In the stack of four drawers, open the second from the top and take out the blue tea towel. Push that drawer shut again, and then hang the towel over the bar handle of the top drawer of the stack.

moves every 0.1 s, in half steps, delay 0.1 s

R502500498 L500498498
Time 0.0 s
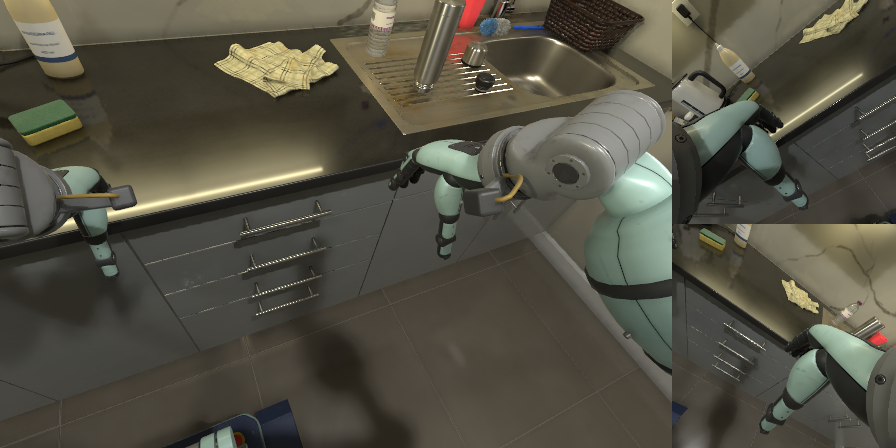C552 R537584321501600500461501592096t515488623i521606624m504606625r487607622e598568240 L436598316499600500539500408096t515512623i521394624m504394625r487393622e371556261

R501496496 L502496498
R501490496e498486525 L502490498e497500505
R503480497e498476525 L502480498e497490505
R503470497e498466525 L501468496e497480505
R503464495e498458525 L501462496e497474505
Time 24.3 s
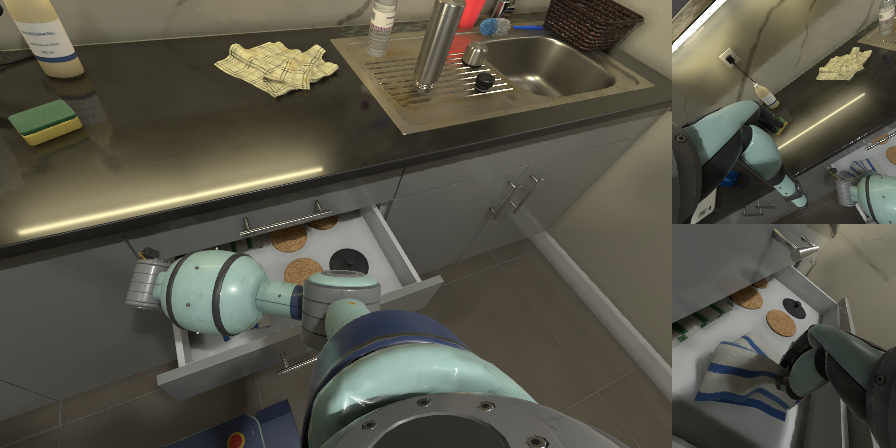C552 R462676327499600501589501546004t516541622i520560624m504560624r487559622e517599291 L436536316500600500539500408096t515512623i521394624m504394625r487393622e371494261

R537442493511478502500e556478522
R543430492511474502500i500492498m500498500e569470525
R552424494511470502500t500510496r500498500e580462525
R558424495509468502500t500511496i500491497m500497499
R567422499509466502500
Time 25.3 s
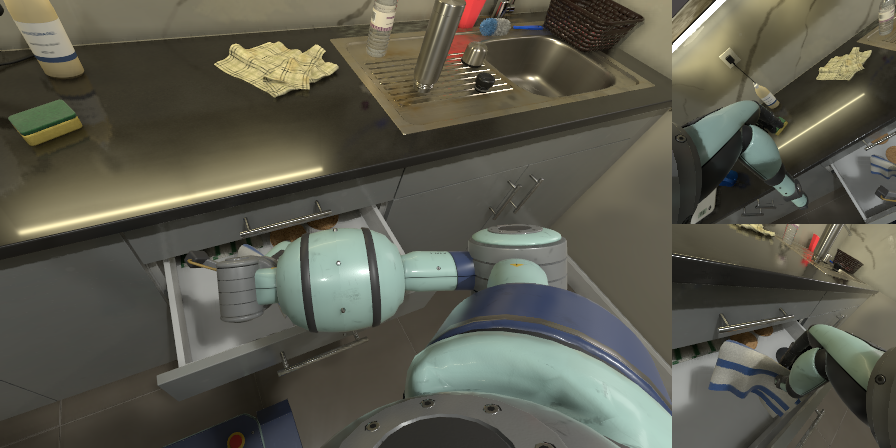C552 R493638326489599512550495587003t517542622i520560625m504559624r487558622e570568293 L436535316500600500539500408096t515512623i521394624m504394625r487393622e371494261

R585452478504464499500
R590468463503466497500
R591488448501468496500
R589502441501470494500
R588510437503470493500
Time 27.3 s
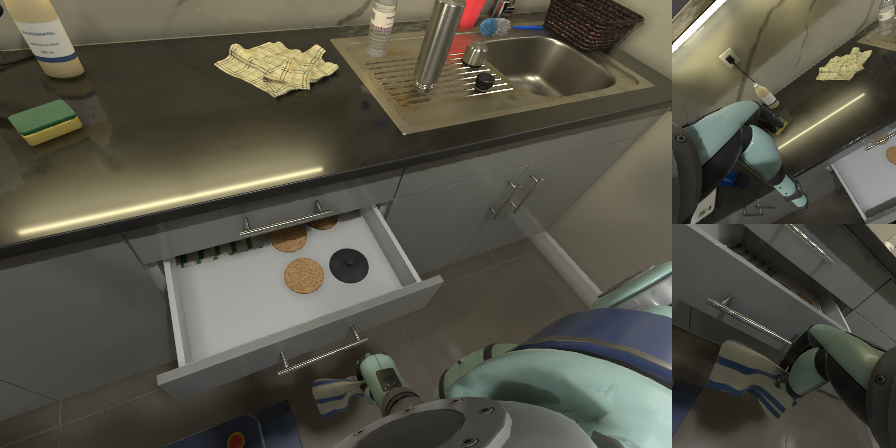C552 R533684289497600506474493596003t518542622i520560625m504559624r487558622e583568276 L436536316500600500539500408096t515512623i521394624m504394625r487393622e371494261

R472580502500496498500e446570504
R473560514
R479532523500498498500
R486508522
R494498512t499512495
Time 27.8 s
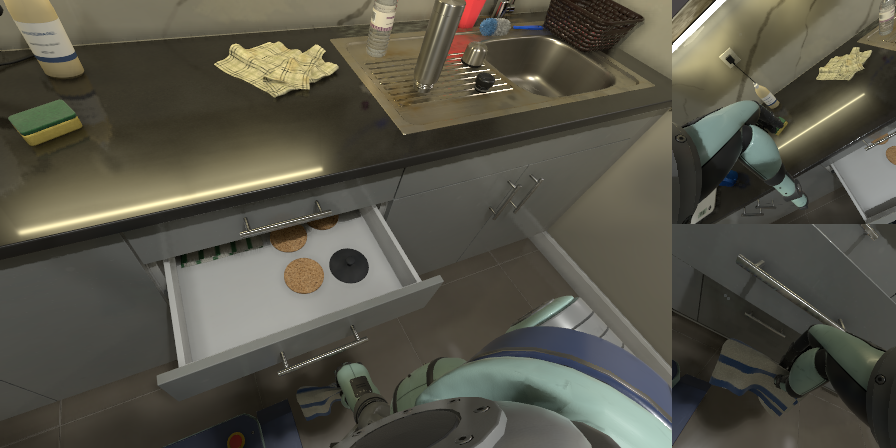C552 R525704292498600505471495595003t518542622i520560625m504559624r487558622e571584276 L436536316500600500539500408096t515512623i521394624m504394625r487393622e371494261

hold
R502498500
hold
hold
hold
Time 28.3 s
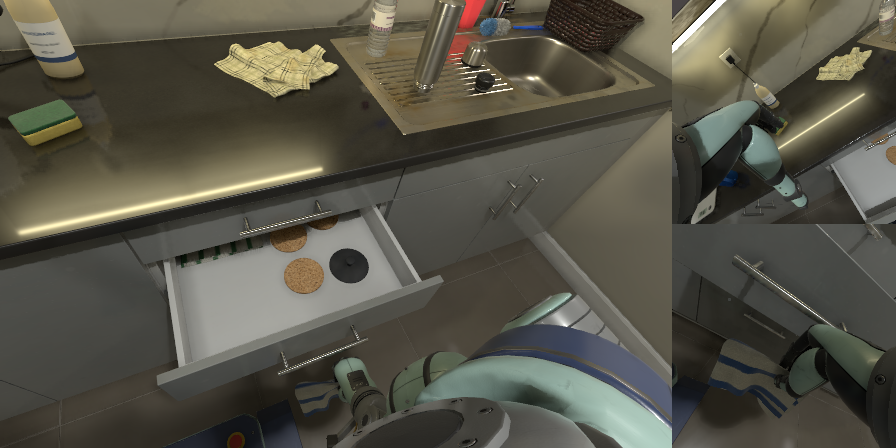C552 R524704293499600505471495595003t518542622i520560625m504559624r487558622e571584277 L436536316500600500539500408096t515512623i521394624m504394625r487393622e371494261

hold
hold
hold
hold
hold
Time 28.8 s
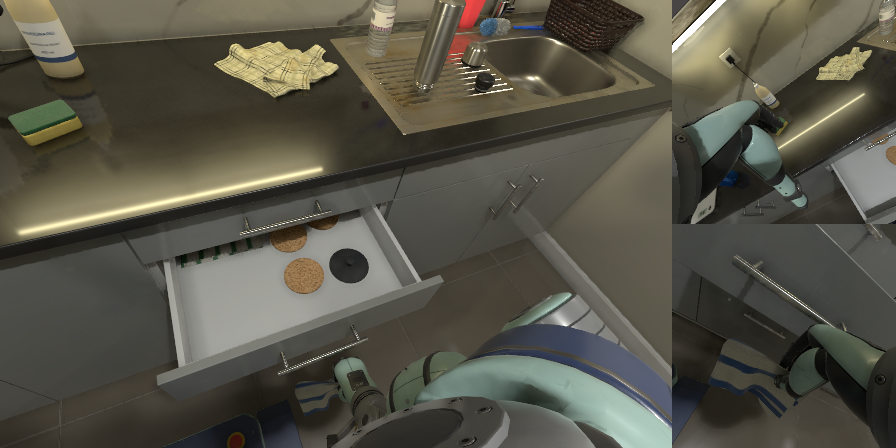C552 R524704293499600505471495595003t518542622i520560625m504559624r487558622e571584277 L436536316500600500539500408096t515512623i521394624m504394625r487393622e371494261

R495500507
R490500519
R484500537
R477500552
R464496578e467502534
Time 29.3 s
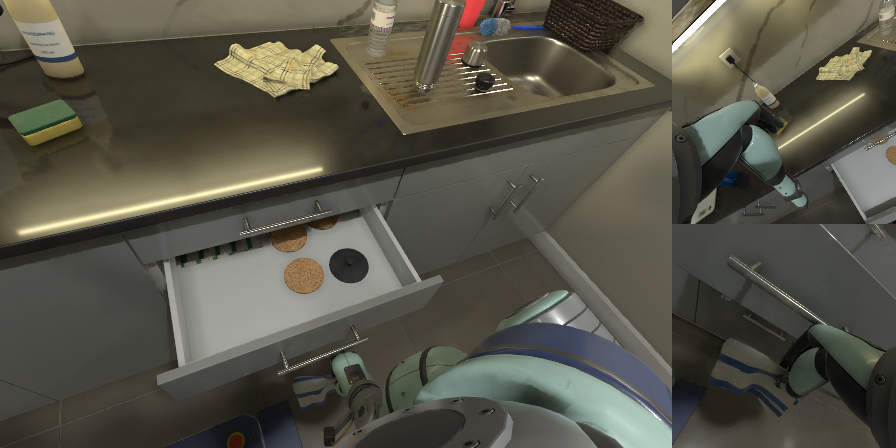C552 R522704298499600505470495595003t518542622i520560625m504559624r487558622e569585278 L436536316500600500539500408096t515512623i521394624m504394625r487393622e371494261

R459494591e461500544
R457494598498500500500e456502543
R457494598e454504541
R458492596e450504542
R460492595e444506542
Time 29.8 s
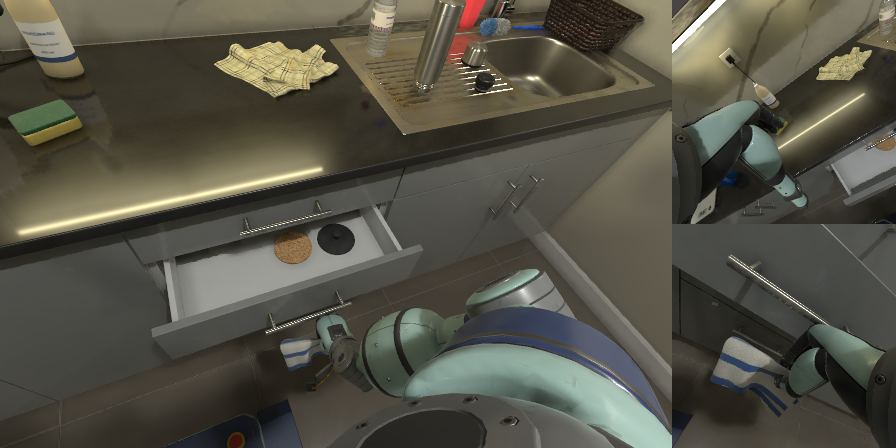C552 R512705321498600505471495595003t518542622i520560625m504559624r487558622e560586287 L436536316500600500539500408096t515512623i521394624m504394625r487393622e371494261

R460492595500500500500e440508541
R460492593e435508538
R465492580e438508533
R472490564e443506527
R480492548e449506520
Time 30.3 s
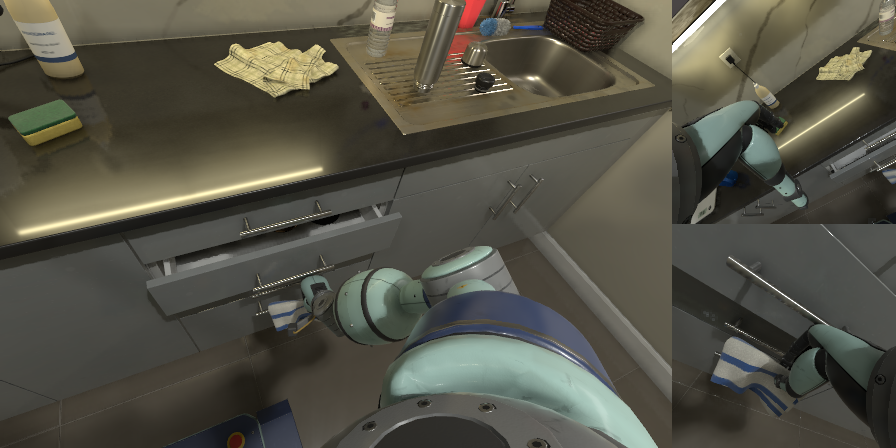C552 R503705344498600505471495595003t518542622i520560625m504559624r487558622e549587294 L436536316500600500539500408096t515512623i521394624m504394625r487393622e371494261

R484492537e453506517
R488492527
R492492520500500500500
R496494509
R500498498
